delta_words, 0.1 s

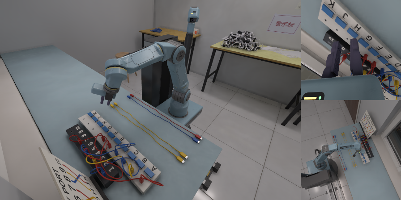R -203 415 523, -37 92 10, 93 36 8, 19. Base. Camera 555, 1 60 80, 100 -2 0

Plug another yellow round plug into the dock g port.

R right 4 down 3 away 21 tipaway 8 ccw 5 B500500500
